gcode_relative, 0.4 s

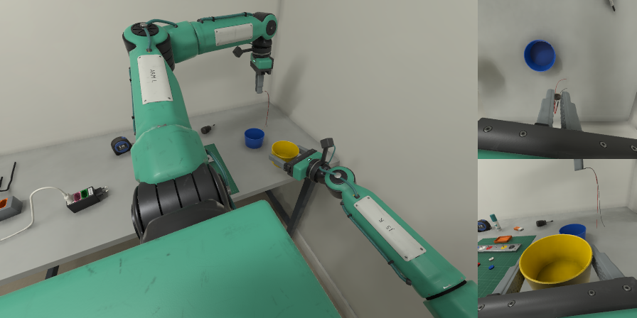R 414 468 116, -21 96 -17, 98 21 1, 88. L 448 730 230, 1 0 -100, 17 98 0, 11. Camera 87 81 535, 28 67 -68, 92 -39 0

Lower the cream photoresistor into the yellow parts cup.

T1 G91 G1 X0.0 Y0.0 Z0.0 A0.0 B0.0 C0.0 S78.2
T2 G91 G1 X2.3 Y-10.8 Z23.2 A0.0 B0.1 C-16.0 S0.3
